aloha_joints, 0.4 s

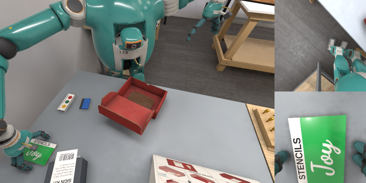R joints 57 75 -62 69 91 -72 34, 482 -515 16, 1 1 -100, 87 -49 1, 105, tips 0 -61 146, 12 61 147, -12 61 147. L joints 94 114 -59 137 -58 95 -31, 249 336 304, -1 0 -100, 18 -98 0, 126, tips 0 88 137, 12 -88 138, -12 -87 138. Torso joints 478. Base. Camera 739 -158 607, -60 20 -78, 29 96 2
[1.637, 1.987, -1.027, 2.399, -1.010, 1.653, -0.541, 1.00, 0.000, 0.088, 0.137, 0.012, -0.088, 0.138, -0.012, -0.087, 0.138, 0.999, 1.308, -1.080, 1.198, 1.592, -1.251, 0.601, 0.83, 0.000, -0.061, 0.146, 0.012, 0.061, 0.147, -0.012, 0.061, 0.147, 0.478, 0.000, 0.000, 0.000]

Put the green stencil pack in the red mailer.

[1.639, 1.988, -1.025, 2.399, -1.009, 1.654, -0.540, 1.00, 0.000, 0.088, 0.137, 0.012, -0.088, 0.138, -0.012, -0.087, 0.139, 0.999, 1.310, -1.078, 1.200, 1.593, -1.251, 0.602, 0.79, 0.000, -0.055, 0.146, 0.012, 0.056, 0.147, -0.012, 0.057, 0.147, 0.478, 0.000, 0.000, 0.000]
